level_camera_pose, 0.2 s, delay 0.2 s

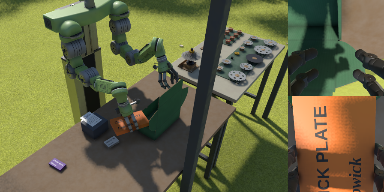R -69 1100 1124, 19 98 9, 43 0 -90, 109, tips 19 -63 149, 18 62 149, -18 62 149, -18 -62 149. L 172 996 1343, 35 86 -38, 68 4 73, 57, tips 18 37 146, 18 -36 147, -18 -36 147, -18 37 147. Base. Camera 2002, 1 63 78, 100 -1 0
R483775531519598509543500410109t500500500i500500500m500500500r500500500 L543749586535586462568504573057t500500500i500500500m500500500r500500500 B500500500

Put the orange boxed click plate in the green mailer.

R495775546515598515569500427094t500509502i500483502m500484502r500517502 Lt500499500
